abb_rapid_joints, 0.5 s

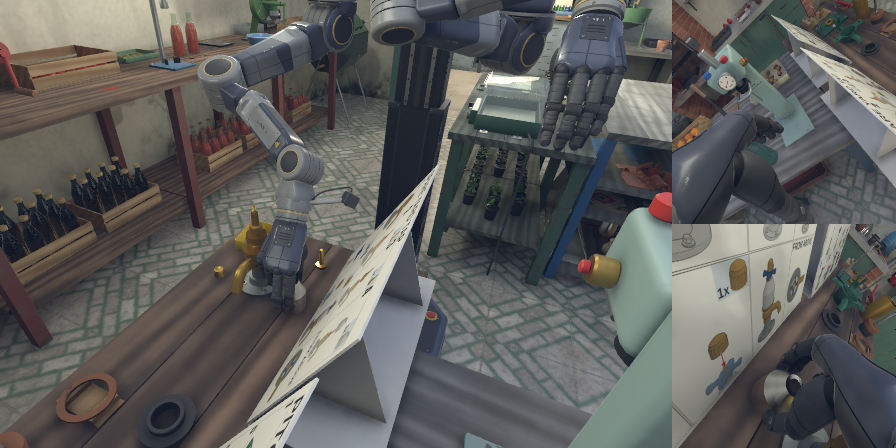R joints 24 70 -104 78 37 -52 66, 572 -48 35, 0 0 -100, 98 18 0, 46, tips 15 15 124, 24 75 125, 6 75 125, -10 43 56, -22 42 51. L joints -37 104 60 114 -79 -103 -75, 422 293 374, 0 0 -100, -100 0 0, 96, tips 15 12 123, 21 -106 124, 4 -106 125, -13 -107 122, -28 -104 102. Torso joints 615. Base. Camera 1022 224 546, -76 -32 -56, -41 91 4
T_ROB_R: MoveAbsJ [23.7,69.7,-104.2,78.1,37.0,-52.2,66.5], vmax, fine, tool0;
T_ROB_R: g_MoveTo 45.8;
T_ROB_R: Set_thumb [15.1,14.6,124.2];
T_ROB_R: Set_index [23.9,75.4,125.1];
T_ROB_R: Set_middle [6.1,75.4,125.4];
T_ROB_R: Set_ring [-10.0,42.9,56.1];
T_ROB_R: Set_little [-21.8,41.9,50.8];
T_ROB_L: MoveAbsJ [-36.5,104.5,60.4,114.5,-78.7,-103.3,-75.4], vmax, fine, tool0;
T_ROB_L: g_MoveTo 96.0;
T_ROB_L: Set_thumb [15.1,12.0,123.1];
T_ROB_L: Set_index [21.1,-105.7,124.2];
T_ROB_L: Set_middle [4.0,-106.2,125.3];
T_ROB_L: Set_ring [-12.5,-106.9,121.5];
T_ROB_L: Set_little [-28.1,-104.4,102.2];
Set_torso [615.4];
Set_base [0.0,0.0,0.0];

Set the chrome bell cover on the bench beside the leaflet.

T_ROB_R: MoveAbsJ [23.8,71.4,-102.9,79.9,38.3,-55.1,67.3], vmax, fine, tool0;
T_ROB_R: g_MoveTo 63.4;
T_ROB_R: Set_thumb [15.0,6.7,124.3];
T_ROB_R: Set_index [23.9,85.4,125.2];
T_ROB_R: Set_middle [6.1,85.4,125.5];
T_ROB_R: Set_ring [-9.9,41.3,59.7];
T_ROB_R: Set_little [-21.8,40.9,53.7];
T_ROB_L: MoveAbsJ [-36.5,104.4,60.4,114.6,-78.6,-103.2,-75.4], vmax, fine, tool0;
Set_base [-0.1,0.0,0.0];
